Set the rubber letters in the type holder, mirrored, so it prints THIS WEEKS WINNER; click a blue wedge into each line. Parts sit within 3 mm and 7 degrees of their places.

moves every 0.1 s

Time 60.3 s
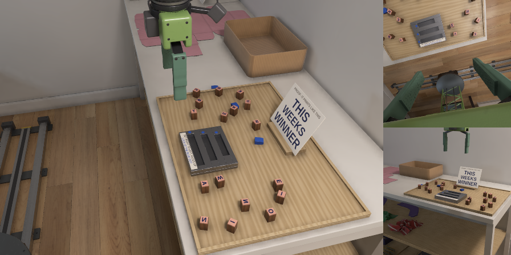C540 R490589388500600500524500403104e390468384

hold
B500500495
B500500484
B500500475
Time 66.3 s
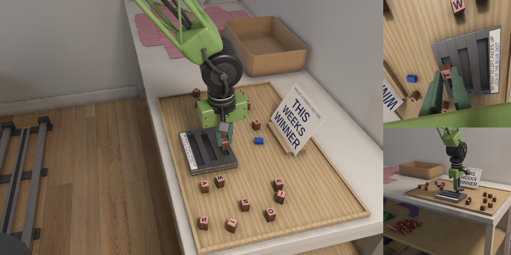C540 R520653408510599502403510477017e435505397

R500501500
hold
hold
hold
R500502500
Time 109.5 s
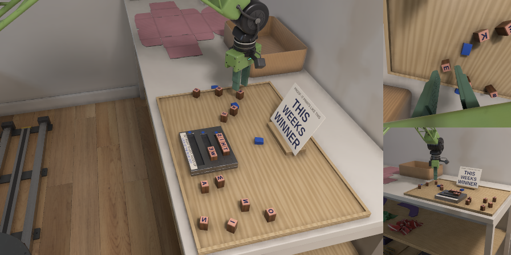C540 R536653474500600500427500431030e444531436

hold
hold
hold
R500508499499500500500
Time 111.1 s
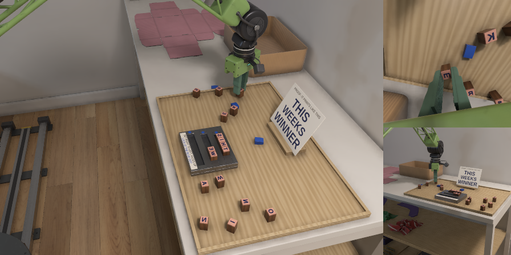C540 R536656473500600500428500431017e445532436

R490474477500506498500
R483480461501509498500
R478489449501512498500
R474496442501514498500
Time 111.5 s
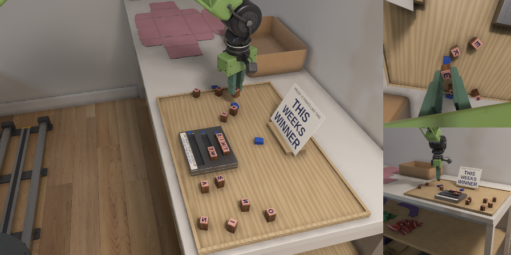C540 R530648458503600501419503441017e439518426

R473498440501514498500
R473500439501515498500
R473500440501515498500
R473500441502514498500
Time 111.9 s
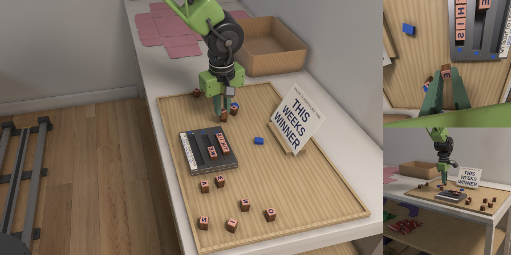C540 R518648432507600502409507460017e433505411

R476501445502513498500
R481506457501510498500
R487511471500507499500
R493513485500504500500
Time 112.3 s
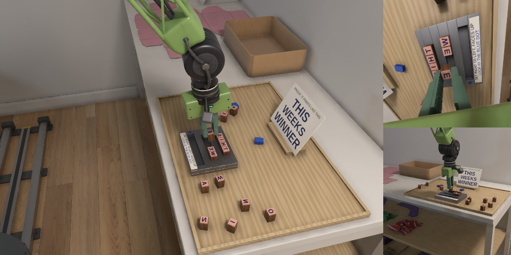C540 R510650413511599503404511475017e430499399

R497510494
R500505499
hold
hold
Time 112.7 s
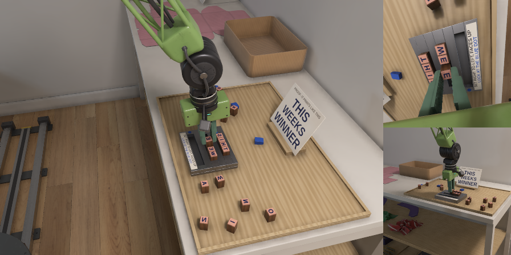C540 R510653411510599503403511476017e431501398

hold
hold
R500503500
R500505500
R500504499499500501500
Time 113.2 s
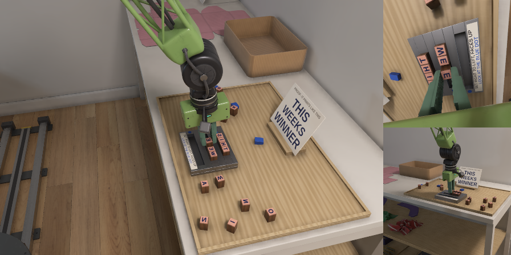C540 R510655411510599503403511476017e431501399

R499501499
R499502499499500503500
R500504499499500505500
R501506499499500506500
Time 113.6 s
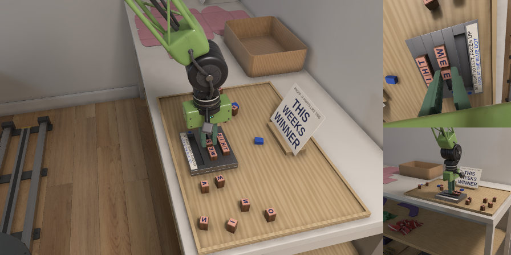C540 R510656410505600501403505476017e433503399

R501505498499500505500
R501505498499500504500
hold
hold
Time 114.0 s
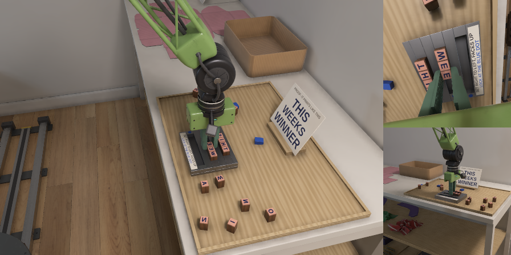C540 R510657410500600500403500476017e436506399

hold
hold
R500500500500500500510
R500500500500500500508
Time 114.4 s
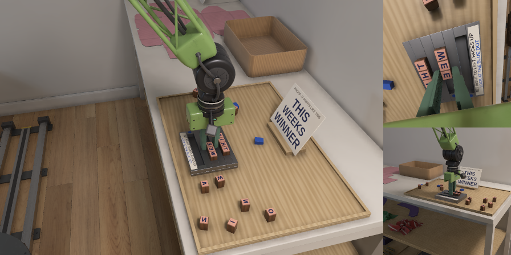C540 R510657410500600500403500476026e436506399

hold
hold
R500498500
R500492500
R501488502500501500500
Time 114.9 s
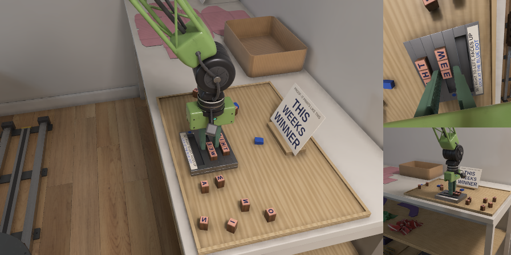C540 R510656410500600500403500476025e435505399

R503487506500504500500
R508490515500510500505
R514494529500518500500
R521499541500525500500
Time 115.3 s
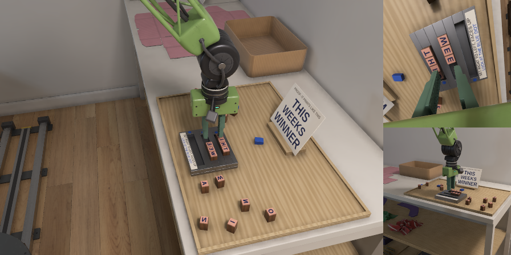C540 R512651414500600500401500487029e434505403

R526501550500531500500
R528500554500534500500
R528500557500535500500
R526501553500532499500
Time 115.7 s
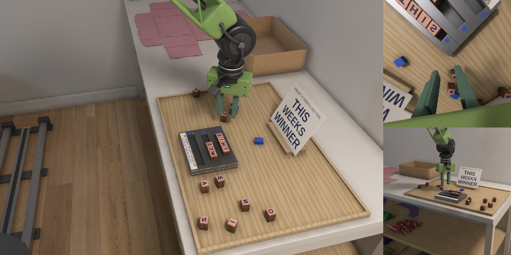C540 R524651440499600499408500539030e439514416

R520502541500525499500
R514503526501517499500
R507504513501509499500
R502503504
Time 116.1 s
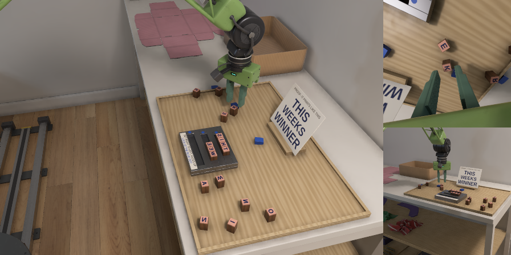C540 R531653452500600500422500563030e442521424

hold
R501501499500500500500
R500500500
hold
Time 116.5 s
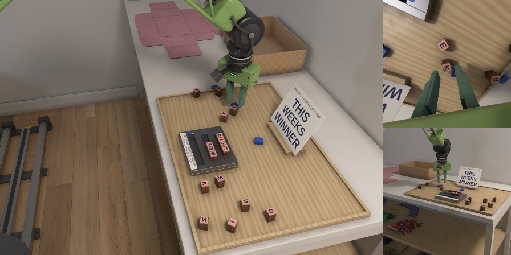C540 R531653453500600500422501563030e442521424

hold
R500508499
R500516499
R500516499500500501500
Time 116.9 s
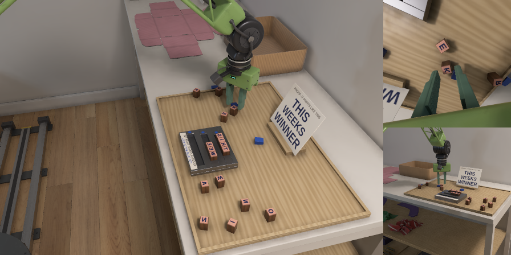C540 R531657452500600500422501563030e443523424

R499510499500500501481
hold
R500502500
hold
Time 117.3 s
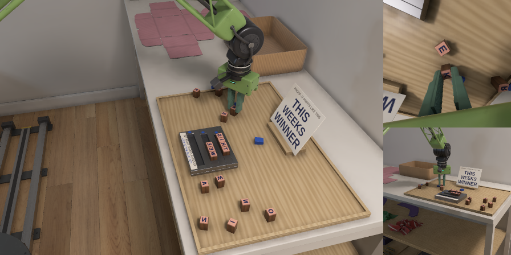C540 R531659452500600500422500563018e444525424

hold
hold
R500499500500500500493
R500493500500500500504
R498485498500498499500
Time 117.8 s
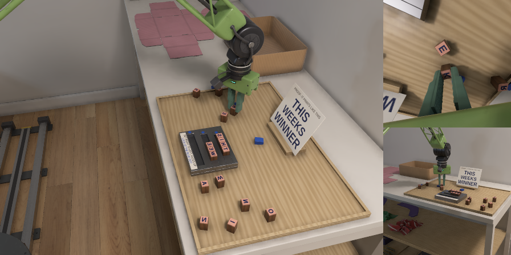C540 R531658452500600500422500563017e444524424

R494477490501493499500
R488474480501486498500
R480481467500477497500
R473489458499469497500
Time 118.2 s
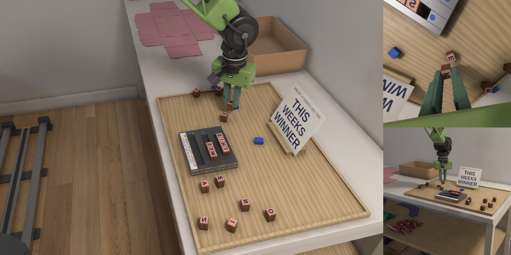C540 R527650446502600501414502550017e437513418

R472496453499466497500
R472498453499467496500
R473500456499469496500
R475501461498472497500
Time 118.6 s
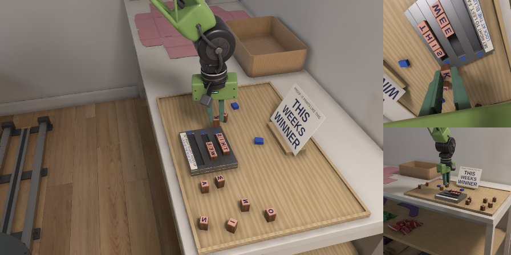C540 R514648424509600502400509498017e430501406

R483505472498479498500
R490510484499488499500
R496512493499495499500
R499511498
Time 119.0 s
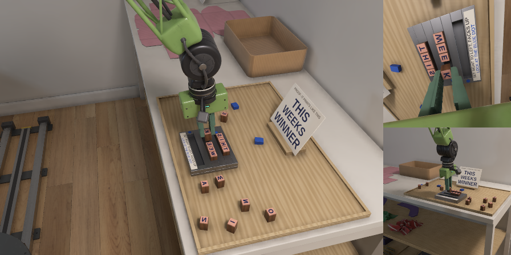C540 R509651415511599502403511477017e429499401

R500507500500500500500
hold
hold
hold
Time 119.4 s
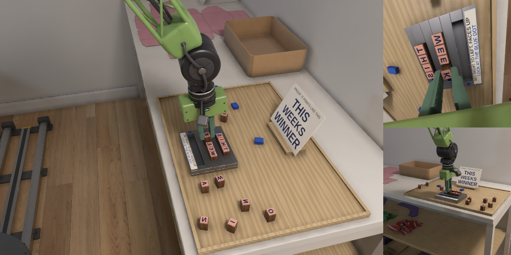C540 R509653415511599502403511477017e430500401

hold
R500502500
R500504500500499500500
R499504499500499501500
R498502499
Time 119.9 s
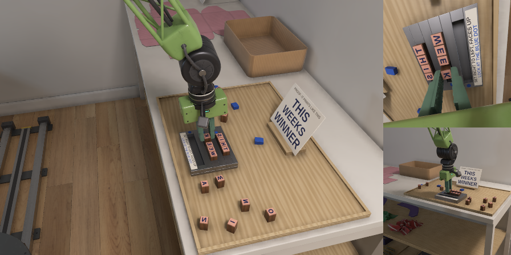C540 R509655415510599503403510476017e431501401

R499502499499500503500
R500504499499500505500
R501505498499500506500
R501505498499500505500
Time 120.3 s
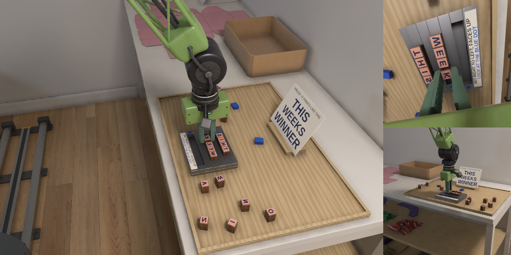C540 R508656415505600501403505476017e433504401

R501505498499500504500
R501504499499500502500
hold
hold
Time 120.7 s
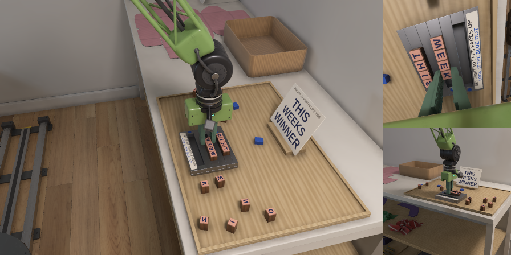C540 R509657414500600500403500476017e435506402

R500501500500500500510
R500501500500500500508
hold
hold
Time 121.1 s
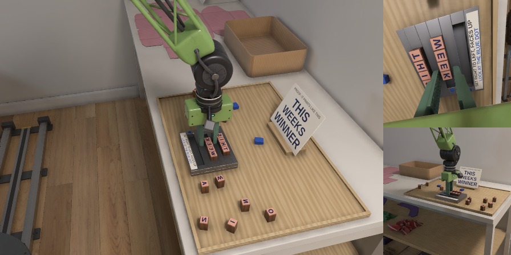C540 R509658414500600500403500476025e435506402

R500498500
R500492501
R500486504500502500500
R499482514500506500500
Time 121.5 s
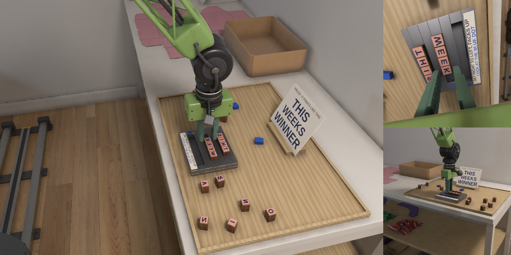C540 R509653415500600500402500478025e433504402

R497483527500510500505
R496489544500517500500
R495496557500523500500
R494500565500526500500
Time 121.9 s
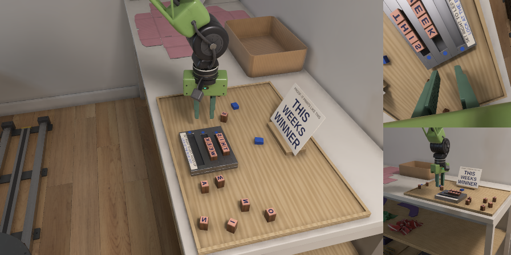C540 R506650436500600500400500506030e430502412

R494499567500527500500
R494500568500527500500
R494502567500526500500
R495504559501523499500
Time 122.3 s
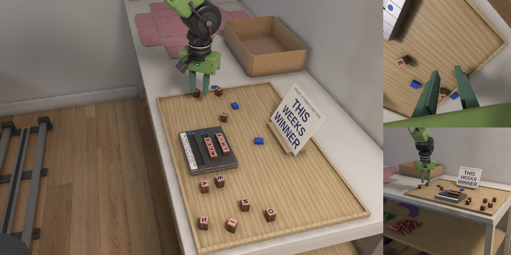C540 R503650465500600499410500544030e427506430

R496507547501519499500
R497509530500513500500
R498508516500507500500
R500504505
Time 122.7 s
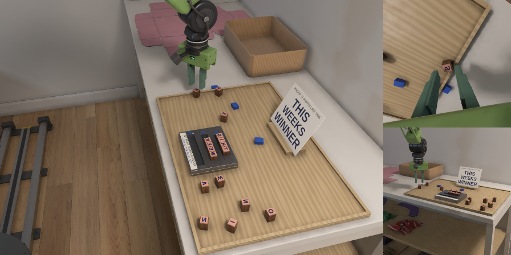C540 R502653476500600499419501558030e427510439

R500501501
hold
hold
R500508500
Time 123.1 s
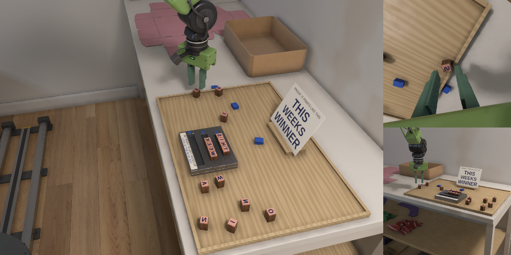C540 R502653476501600500419501558030e427510439

R500516500501500501500
R500516500
R500510500500500500481
R500505500
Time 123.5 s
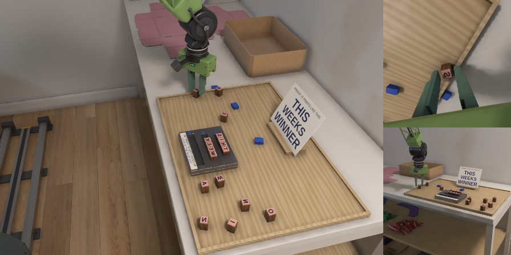C540 R502659476500600500419500558024e429513440

R500503500
hold
hold
R500500500500500500493
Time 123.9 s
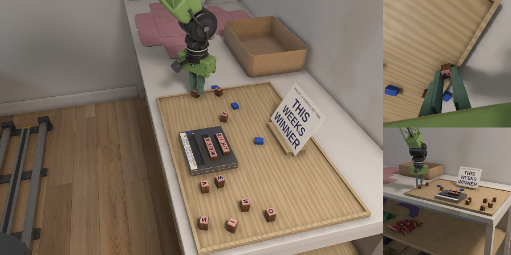C540 R502659476500600500419500558017e429514440

R500498499500500500504
R501493496500498500500
R501486489500495499500
R502480473501488498500
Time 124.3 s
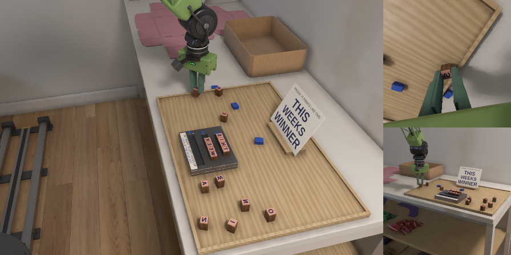C540 R502656474501600500417500555017e428511438

R503479457501481498500
R505485442500476497500
R505494434499472497500
R506498431499470496500
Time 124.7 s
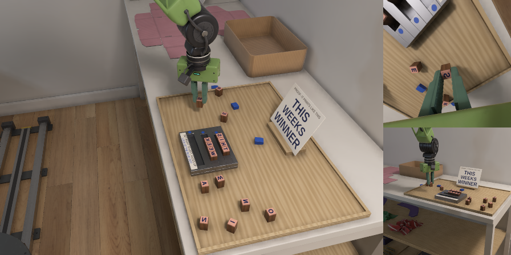C540 R505650447505600502402505518017e427503423

R506500433499471496500
R505502440498474496500
R504506448498477497500
R503508465498484498500
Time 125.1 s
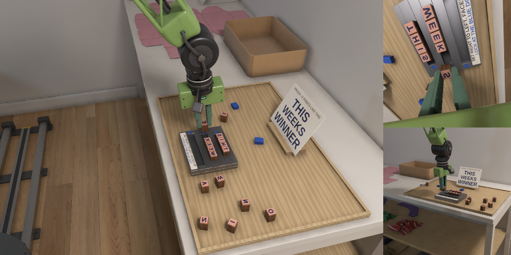C540 R507652423510599503402510481017e428500407

R501507481499491498500
R500504494
hold
hold
R500500500
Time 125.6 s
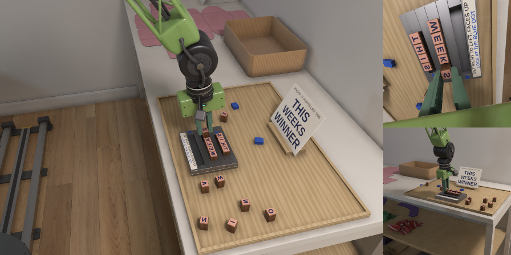C540 R508653420511599503403511476017e429500404

hold
R500502499500500501500
R500505499
R500505499499500501500
R499503499499500501500
